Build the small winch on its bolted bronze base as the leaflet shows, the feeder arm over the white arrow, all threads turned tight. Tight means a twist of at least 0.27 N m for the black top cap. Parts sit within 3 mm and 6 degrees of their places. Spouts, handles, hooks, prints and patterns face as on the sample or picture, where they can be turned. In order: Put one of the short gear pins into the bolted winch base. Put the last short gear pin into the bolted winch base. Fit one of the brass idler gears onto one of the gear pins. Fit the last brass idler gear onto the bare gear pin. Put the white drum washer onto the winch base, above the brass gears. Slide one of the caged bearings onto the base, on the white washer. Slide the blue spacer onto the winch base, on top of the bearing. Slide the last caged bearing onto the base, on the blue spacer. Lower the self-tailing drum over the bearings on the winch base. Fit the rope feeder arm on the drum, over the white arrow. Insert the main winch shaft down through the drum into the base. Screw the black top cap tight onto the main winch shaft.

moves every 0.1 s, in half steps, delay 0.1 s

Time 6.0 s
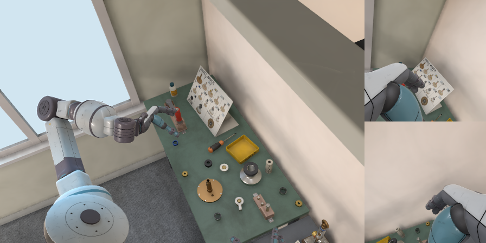C550 R523775344490554584599502511119t521486652i530630654m506630655e491838225 L452770470577564505515490402119t521513652i530370654m506370654e315754491

hold
R500496500 L500496500
R500488500e497482492 L500488500e496484496
R499478499e493468485 L499478499e493468493
R497468497e493458485 L496468499e491456492
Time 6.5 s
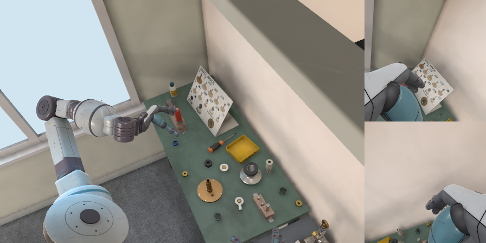C550 R523772344490554584599502511119t521486652i530630654m506630655e490834224 L452767470577564505515490402119t521513652i530370654m506370654e315751491

R499460499e494454489 L497460500e490448490
R500452500e497446492 L500452500e491438489
R500448500e498442493 L500448500e490434487
R500450500e498446493 L500450500501500499500e491438489
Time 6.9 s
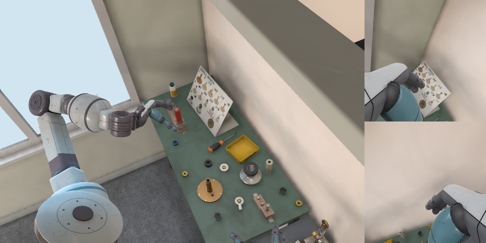C550 R522762344490554584599502511119t521486652i530630654m506630655e490823222 L452757470577564505515490402119t521513652i530370654m506370654e313738488

R500452500501500499500e497450494 L500452500e493442490
R500456500e497454494 L500456500e494446492
R500460500e496456496 L500460500e494450492
R500462500e496458496 L500462500e496452493
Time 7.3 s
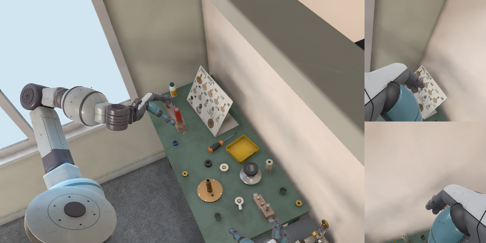C550 R522752344490553584599501511119t521486652i530630654m506630655e489812221 L452747470577563505515490402119t521513652i530370654m506370654e311726486

R500462500e496460496 L500462500e496452493
R500462500e496460499 L500462500e496452493
R500458500e497456497 L499458499e494448492
R500458500e497456497 L499458499e494448492
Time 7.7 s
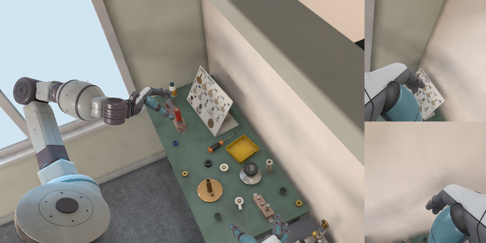C550 R522744344490553584599501511119t521486652i530630654m506630655e489803220 L452739470577563505515490402119t521513652i530370654m506370654e310715484

R499460499e494458497 L499460499e494450492
R499460499e494456497 L500460500e494448492
R500460500e493456496 L500458500e494446492
R500458500e493454496 L500458500e494444492
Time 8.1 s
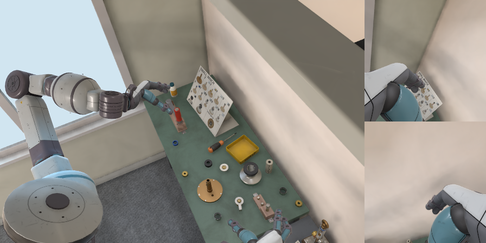C550 R522735343490553584599501511119t521486652i530630654m506630655e488794219 L451730469577563505515490402119t521513652i530370654m506370654e309704483

R500458500e493454496 L500458500e493442490
R500458500e491456495 L499460501e493444490
R500458500e490456496 L499460499e493442490
R500458500e489454495 L500458500e494436489
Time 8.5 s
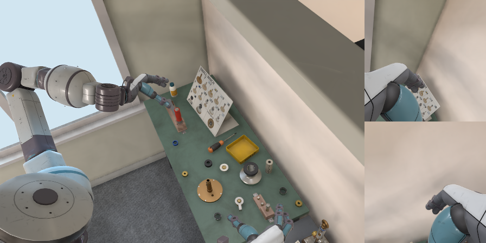C550 R522725343490553584599501511119t521486652i530630654m506630655e486784219 L451721469577563505515490402119t521513652i530370654m506370654e308691481

R500460500e489452495 L500458500e493432487
R500462500e486454495 L500460500e494434486
R501470499e481458493 L500468500e495434487
R501480501e476464491 L501478501e498436490
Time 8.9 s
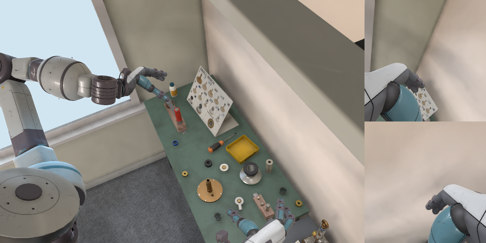C550 R522717343490553584599501511119t521486652i530630654m506630655e483774218 L451713470577563505515490402119t521513652i530370654m506370654e306677478

Re483478495 L504492501499500501500e503456494
R504504501499500501500 L504502501e506480497
R504508501 L503508503
hold
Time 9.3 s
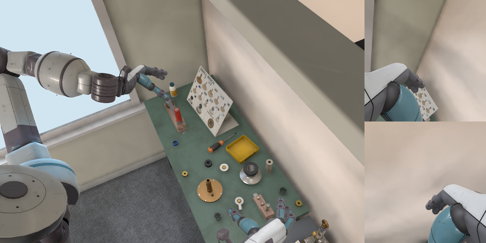C550 R523718344489554584599502512119t521486652i530630654m506630655e480771217 L452713470577564505515489402119t521514652i530370654m506370654e307671477

hold
hold
hold
L500500497
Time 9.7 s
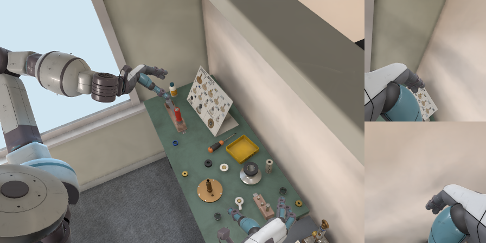C550 R523717344489554584599502511119t521486652i530630654m506630655e480771217 L452712470577564505515490402119t521514652i530370654m506370654e307671477

L501508496494500500500
L503516494487502499500
L504524490483504498500e496518507
L505532486476504496500e493520507
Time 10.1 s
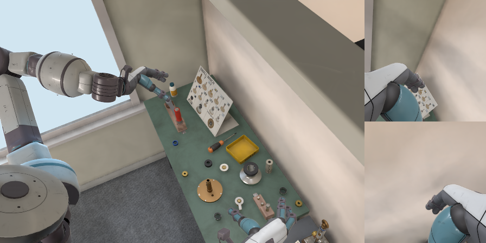C550 R523717344489554584599502511119t521486652i530630654m506630655e480771217 L453716468577563499514482403119t521514652i530370654m506370654e307673478

L507536479470504496500e495528511
L508542472463504495500e493538516
L509544467457506495500e492542517
L512546462452506493500e493548519
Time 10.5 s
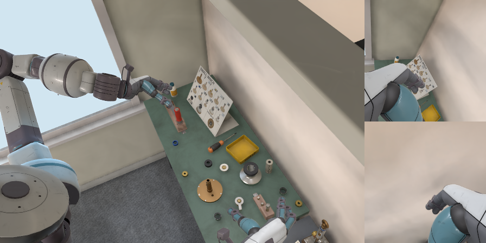C550 R523717344489554584599502511119t521486652i530630654m506630655e481771217 L454725461579558480510456411119t521514652i530370654m506370654e306680481

L513544454447506491500e493556521
L514542450440504490500e495564523
L516534446435502487500e495568520
L520526444430500486500e496574521
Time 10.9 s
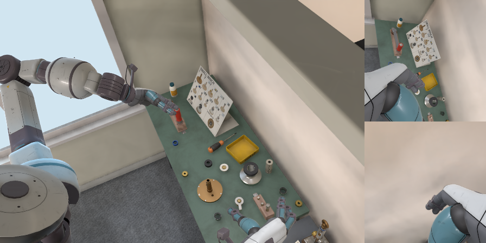C550 R523717344489554584599502511119t521486652i530630654m506630655e481771217 L458733450582537458503422437119t521514652i530370654m506370654e305693486

L523516444426500487500e498580523
L524506449420498485500e502584518
L526498456418494485500e503590517
L528488465415490485500e505598515
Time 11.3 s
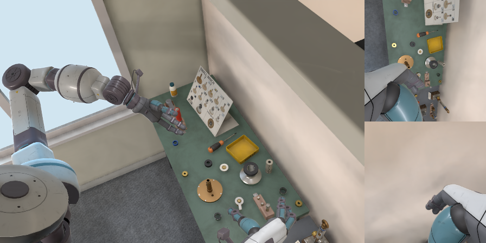C550 R523717344489554584599502511119t521486652i530630654m506630655e481771217 L463733438586500449494401490119t521514652i530370654m506370654e305710490

L531484480411486486500e507602513
L534482496406484488500e511606508
L538488512405480489500e513608507
L540496527405478492500e521610501
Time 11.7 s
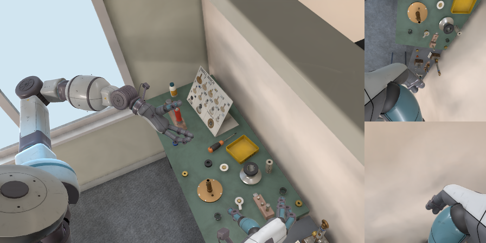C550 R523717344489554584599502511119t521486652i530630654m506630655e481771217 L470728437590465474483417553119t521514652i530370654m506370654e307730492

L540506539404476496500e523608497
L541528550404474502500e524606492
L542550554404472508500
L542572554404470513500
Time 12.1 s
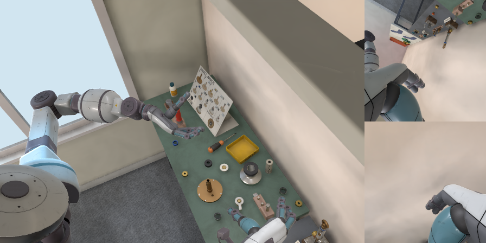C550 R523717344489554584599502511119t521486652i530630654m506630655e481771217 L480733449591464519469470590119t521514652i530370654m506370654e312752491

L541596547406470518500e531602480
L539618535409472523500e533604474
L533636518412474529500e536598471
L530646498416476533500e539590471
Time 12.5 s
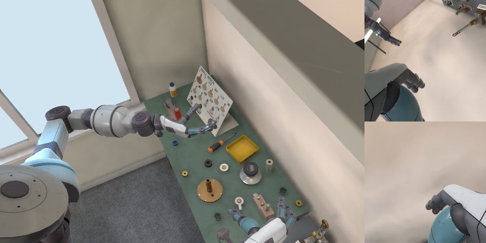C550 R523717344489554584599502511119t521486652i530630654m506630655e481771217 L488758458586505550450525583119t521514652i530370654m506370654e320774485

L526648481416478536500e543582469
L526634467415480537500e550572471
L527614454413480539500e560562475
L528590444413480536500e569552480
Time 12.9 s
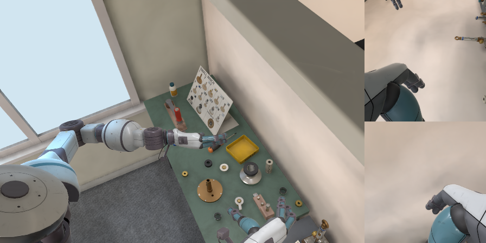C550 R523717344489554584599502511119t521486652i530630654m506630655e481771217 L493789451570558542428551548119t521514652i530370654m506370654e331790479

L530562440416480533500e573538484
L528544439423482531500e575530486
L527528434431484531500e573522487
L521522432438486530500e570518487
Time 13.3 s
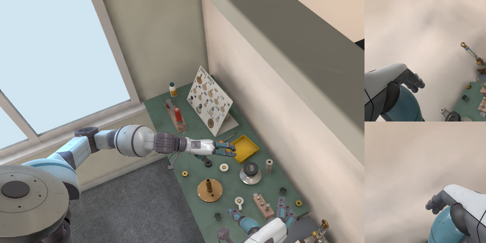C550 R523717344489554584599502511119t521486652i530630654m506630655e481771217 L498802436548588507412547506119t521514652i530370654m506370654e346798475

L518512432444486530500e566512489
L514510433451488528500e562510487
L510502438458490526500e558506489
L506500442464492526500e552504489
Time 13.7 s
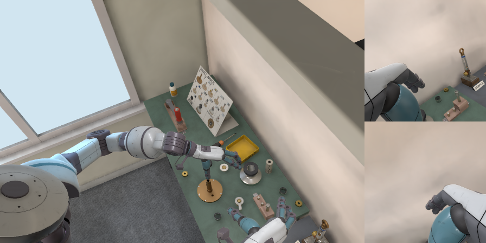C550 R523717344489554584599502511119t521486652i530630654m506630655e481771217 L500804421529593476405526484119t521514652i530370654m506370654e360800473

L503496448469494523500e548502490
L502494455476496519500e539500493
L499498460481496517500e532500492
L501494470485496513500e527498495
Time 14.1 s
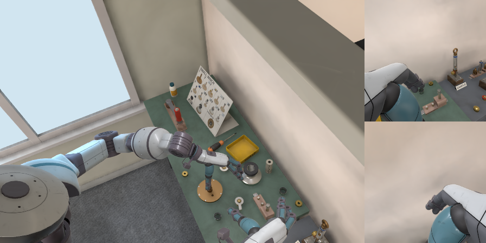C550 R523717344489554584599502511119t521486652i530630654m506630655e481771217 L500803410516590459403506477119t521514652i530370654m506370654e369800471

L501496479489498509500
L500500486493500507500
hold
hold
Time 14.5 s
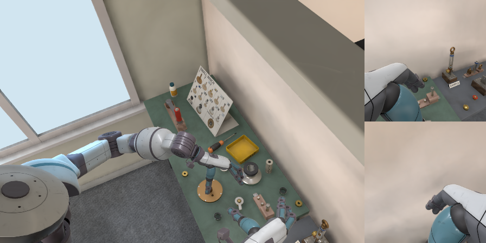C550 R523717344489554584599502511119t521486652i530630654m506630655e481771217 L500803406511588455403500476119t521514652i530370654m506370654e372800470

hold
Li499500500m500502500
Li497500500m500524498
Li494500500m500553482
Li493500499m502566454
